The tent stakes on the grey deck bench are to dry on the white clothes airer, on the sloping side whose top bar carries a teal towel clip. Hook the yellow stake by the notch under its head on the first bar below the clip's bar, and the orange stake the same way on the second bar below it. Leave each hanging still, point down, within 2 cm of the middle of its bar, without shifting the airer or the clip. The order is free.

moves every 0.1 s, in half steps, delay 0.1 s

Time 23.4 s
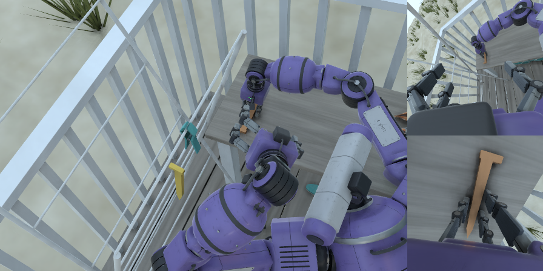C556 R497848508490599505410489541021e580778470 L506721401498551586588542477128e448745324

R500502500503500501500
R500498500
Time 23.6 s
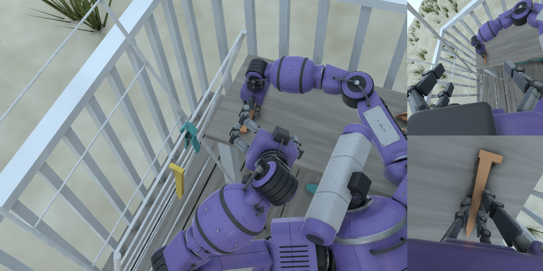C556 R497848508490599506410488542019e580778470 L506721401498551586588542477128e448745324

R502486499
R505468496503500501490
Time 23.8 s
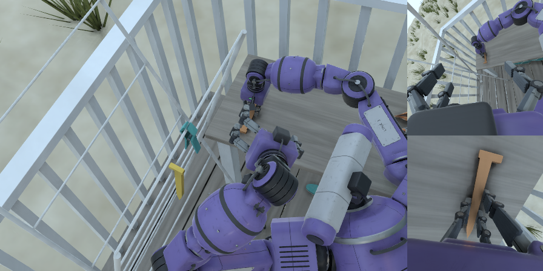C556 R497848508489599506410488541019e580778470 L506721401498551586588542477128e448745324

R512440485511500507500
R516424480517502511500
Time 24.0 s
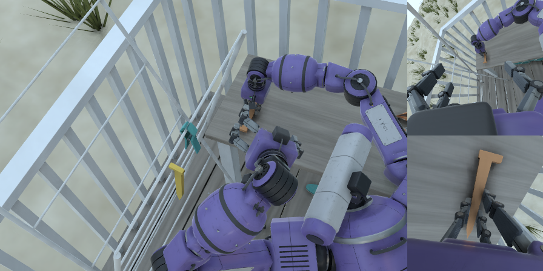C556 R498843507488599508410486541020e582776470 L506721401498551586588542477128e448745324

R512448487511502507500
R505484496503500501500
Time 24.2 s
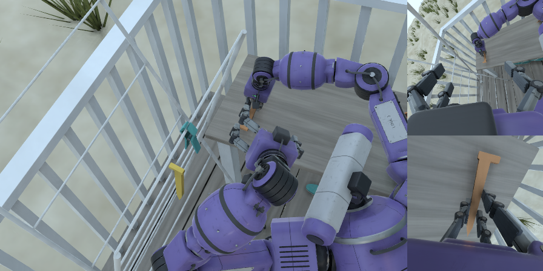C556 R499835505484597515411479541020e589770471 L506721401498551586588542477128e448745324

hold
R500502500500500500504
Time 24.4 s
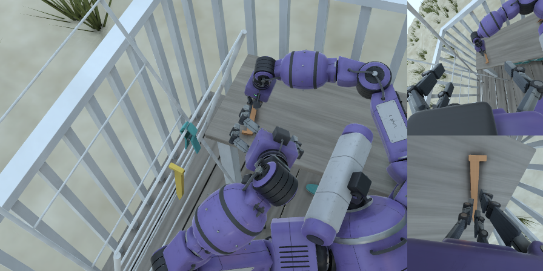C556 R500834505484597516411479540009e590769470 L506721401498551586588542477128e448745324

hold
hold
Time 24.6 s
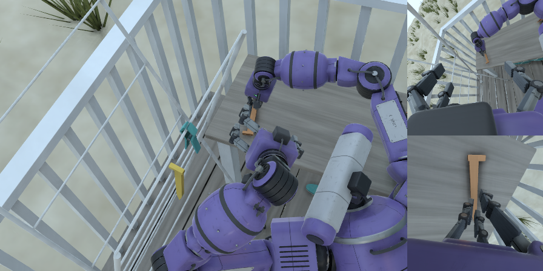C556 R500834505484597516411479540009e590769470 L506721401498551586588542477128e448745324

R500500500500500500536
R500500500
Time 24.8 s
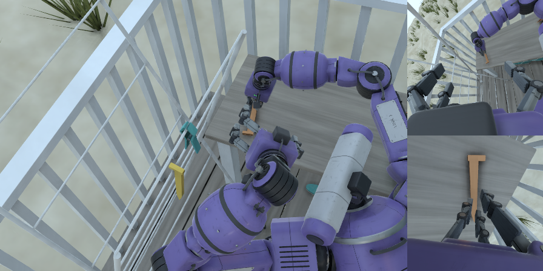C556 R500834505484597516411479540016e590769470 L506721401498551586588542477128e448745324

hold
hold
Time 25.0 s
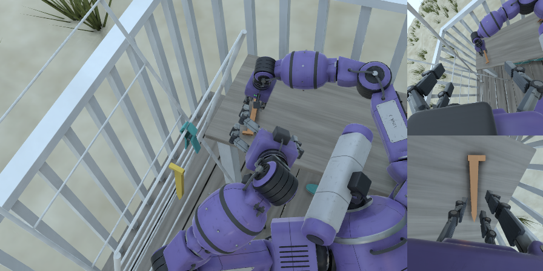C556 R500834505484597516411479540045e590769470 L506721401498551586588542477128e448745324

hold
R499510503499492498500
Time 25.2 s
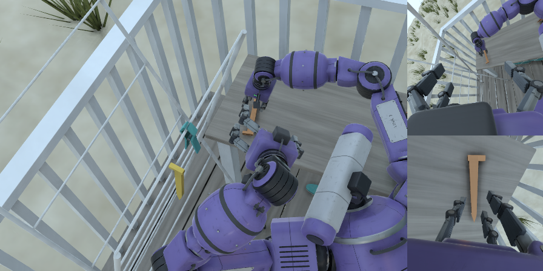C556 R500834505484597516411479540045e590769470 L506721401498551586588542477128e448745324

R498524505496480495500
R498534507495474493500
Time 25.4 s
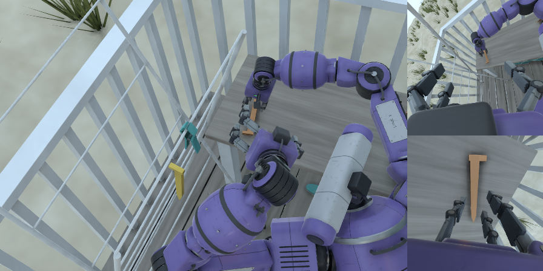C556 R500835505484598515410479538045e590769471 L506721401498551586588542477128e448745324

R496536508496472495500
R496536506494478496500
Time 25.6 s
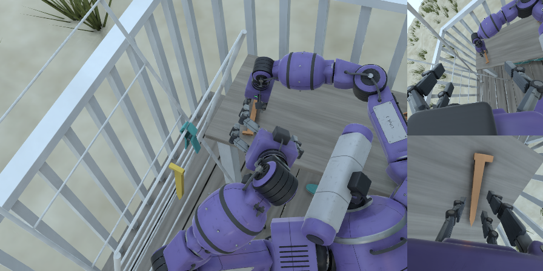C556 R499839506485598512406482529045e588772471 L506721401498551586588542477128e448745324

R495538504492490494491
R494534502492498494500
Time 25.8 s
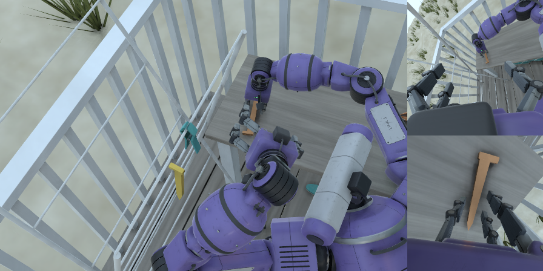C556 R499844506487599507403485521045e586775471 L506721401498551586588542477128e448745324

R497522503
R499510503
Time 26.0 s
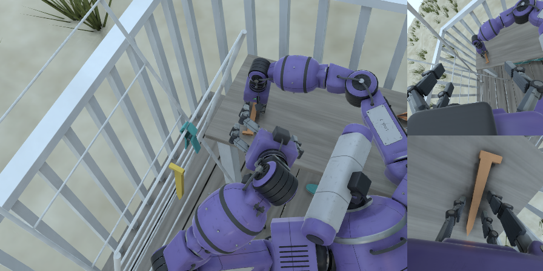C556 R498847507488599504403488520045e583778471 L506721401498551586588542477128e448745324

R500504500
hold
